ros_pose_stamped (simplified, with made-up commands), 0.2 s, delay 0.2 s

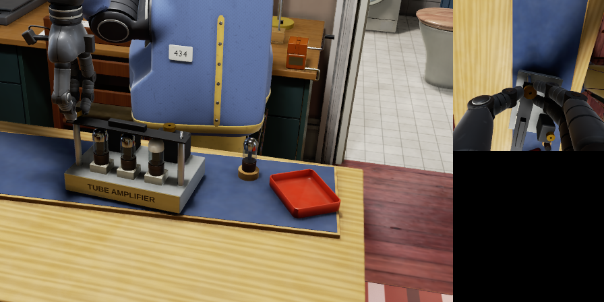R 620 -239 193, 0 0 -100, -99 15 0, 15, tips 0 -19 176, 15 18 177, -15 18 177. Camera 1725 33 725, -87 3 -49, 1 100 5
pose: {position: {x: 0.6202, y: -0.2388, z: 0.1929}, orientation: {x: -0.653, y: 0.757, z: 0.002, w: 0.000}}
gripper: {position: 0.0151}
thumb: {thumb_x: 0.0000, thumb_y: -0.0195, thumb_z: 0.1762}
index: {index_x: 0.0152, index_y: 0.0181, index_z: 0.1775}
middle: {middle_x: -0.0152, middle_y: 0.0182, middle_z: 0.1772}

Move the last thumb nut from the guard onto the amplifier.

pose: {position: {x: 0.6191, y: -0.2371, z: 0.1934}, orientation: {x: -0.897, y: 0.443, z: 0.003, w: 0.002}}
gripper: {position: 0.0005}
thumb: {thumb_x: 0.0000, thumb_y: -0.0069, thumb_z: 0.1714}
index: {index_x: 0.0152, index_y: 0.0081, index_z: 0.1737}
middle: {middle_x: -0.0152, middle_y: 0.0092, middle_z: 0.1743}
